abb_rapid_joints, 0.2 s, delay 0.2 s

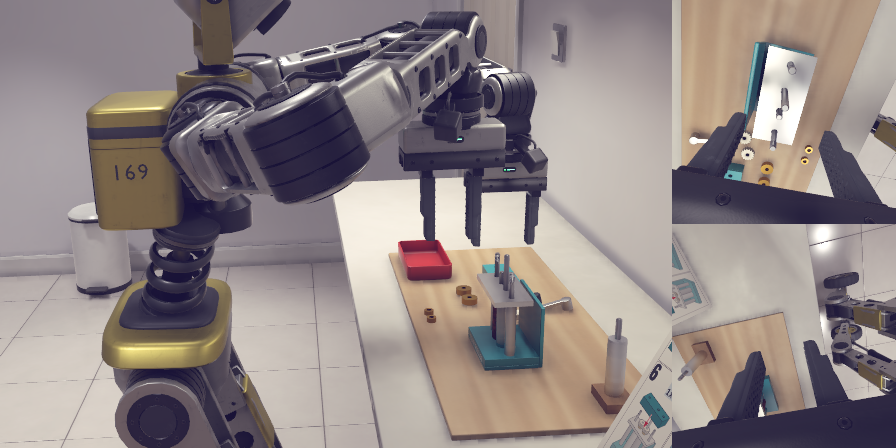R joints 121 70 -98 128 -69 100 -31, 317 -266 293, 0 0 -100, -100 0 0, 37. L joints 102 11 -102 85 103 -82 -18, 446 -4 194, -1 1 -100, -100 1 1, 69. Torso joints 432. Base. Camera 140 -1178 581, 5 96 -29, 100 -6 -3
T_ROB_R: MoveAbsJ [121.2,70.3,-98.5,127.7,-69.0,100.3,-31.4], vmax, fine, tool0;
T_ROB_R: g_MoveTo 36.9;
T_ROB_L: MoveAbsJ [101.7,11.0,-101.9,85.2,102.6,-82.0,-18.4], vmax, fine, tool0;
T_ROB_L: g_MoveTo 68.7;
Set_torso [431.6];
Set_base [0.0,0.0,0.0];

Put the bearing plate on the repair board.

T_ROB_R: MoveAbsJ [121.2,70.4,-98.5,127.7,-69.0,100.3,-31.5], vmax, fine, tool0;
T_ROB_L: MoveAbsJ [101.3,10.0,-101.9,83.8,102.2,-81.9,-18.6], vmax, fine, tool0;
